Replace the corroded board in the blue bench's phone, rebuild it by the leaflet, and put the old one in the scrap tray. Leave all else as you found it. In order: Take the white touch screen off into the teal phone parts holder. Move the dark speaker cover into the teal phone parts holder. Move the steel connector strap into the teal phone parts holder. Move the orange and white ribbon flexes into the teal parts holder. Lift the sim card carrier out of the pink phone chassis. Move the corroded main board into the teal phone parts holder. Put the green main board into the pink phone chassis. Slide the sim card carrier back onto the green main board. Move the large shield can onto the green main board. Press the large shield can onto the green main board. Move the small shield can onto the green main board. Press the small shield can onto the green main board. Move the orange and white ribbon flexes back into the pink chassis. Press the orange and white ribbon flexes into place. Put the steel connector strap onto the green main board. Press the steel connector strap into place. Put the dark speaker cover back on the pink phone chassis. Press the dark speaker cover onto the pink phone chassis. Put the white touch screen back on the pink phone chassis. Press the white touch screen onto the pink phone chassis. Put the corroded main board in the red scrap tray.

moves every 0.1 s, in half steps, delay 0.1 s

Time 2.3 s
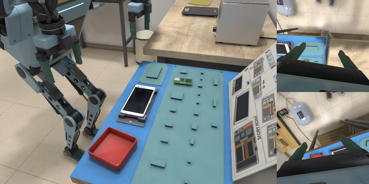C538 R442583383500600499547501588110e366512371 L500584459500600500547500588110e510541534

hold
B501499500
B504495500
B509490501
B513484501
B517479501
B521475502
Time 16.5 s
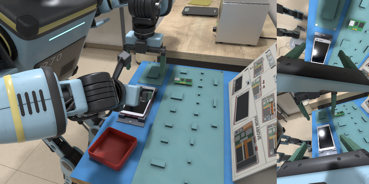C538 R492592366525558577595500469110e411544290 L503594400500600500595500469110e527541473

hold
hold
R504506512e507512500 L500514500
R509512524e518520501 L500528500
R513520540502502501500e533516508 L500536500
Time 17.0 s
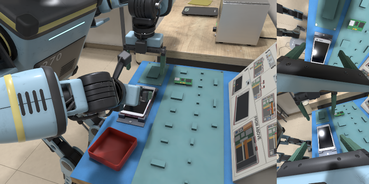C538 R492593367525558577595500469110e412545290 L502596400500600500595500469110e527541473

R516526551e541506513 L500532500
R514524548e540502515 L500520500
R509514531e530498513 L499506502
R503506514
hold
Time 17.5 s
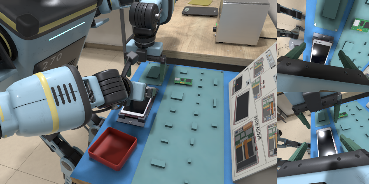C538 R496598378525558577595500469110e421547293 L503602400500600500595500469110e527545473

R500500500
hold
hold
R502508508 L498514499
R506516517500500500482 L499530497500500500475
R512530530 L499546497
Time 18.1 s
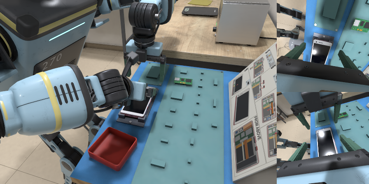C538 R496599379526558577595500468110e422547293 L502603400500600500595500469110e527545473

R518542541501502498500 L499550497
R519550546 L498540499
R517546542 L498526499
R512534530
R506522517 L500502500
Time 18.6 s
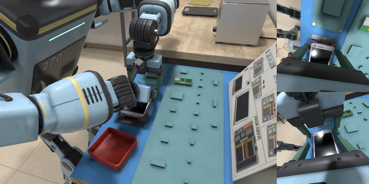C538 R500611391526558577595500468092e434553299 L502614399500600500595500469085e528552471

R502510508
R501504503500500500475 L500500500500500500482
R500504500
R500508500
hold
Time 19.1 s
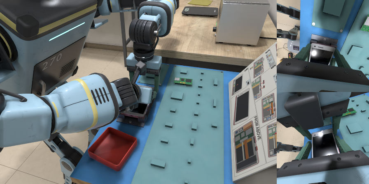C538 R501613392526558577595500468079e436554300 L502614399500600500595500469077e528552472

hold
hold
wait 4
R500514500
R500518500
R500524500 L500494500
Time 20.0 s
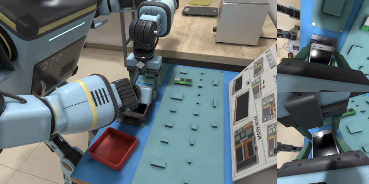C538 R501613392527557578595500468078e435554300 L502614399500600500595500469077e528552472

R500530500 L500488500
L500486500
L500482500
L500480500
L500476500
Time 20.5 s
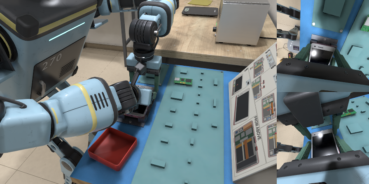C538 R501614392527556579595499468079e435556299 L502614399500600500595500469077e528552472

L500476500
L503490499
L501494498
L501494498
L501496498
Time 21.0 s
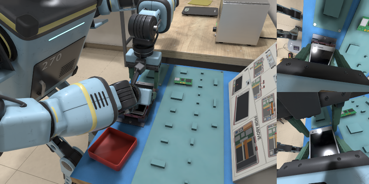C538 R501614392527556578595498468079e435556299 L502610400501600501595500469077e528550471

hold
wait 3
R501516498
R501508498496502502514
L501498498497500501500
R500504500498500503500
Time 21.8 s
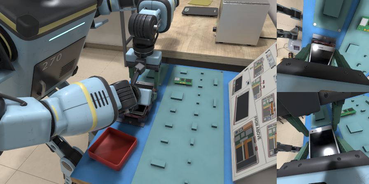C538 R501615392528557577595499467091e435555299 L502610399500600501595500469077e528550472

hold
R500496500 L502498501
R499488495 L504494509e501490514
R495476485 L509490524
R488470465 L516492551
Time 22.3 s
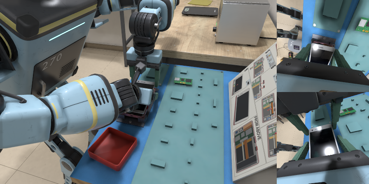C538 R501612391527558577595500468093e434553299 L503608402500600500595499469077e528548475

R481472442e447492471 L524496577
R473476416e427498463 L531500596
R467478399e411506458 L534502607
R465484398e411512466 L536504612e479514625
R468484409e424508476 L535500609e467506622
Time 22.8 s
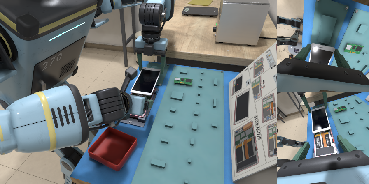C538 R494607371527558577594500467093e419552291 L510608424500600499595500469077e527549497

R479484434 L535498602e460502606
R486496461 L529510592502500501500e459510592
R495498481 L523524567e467516564
L515540541
L507538520
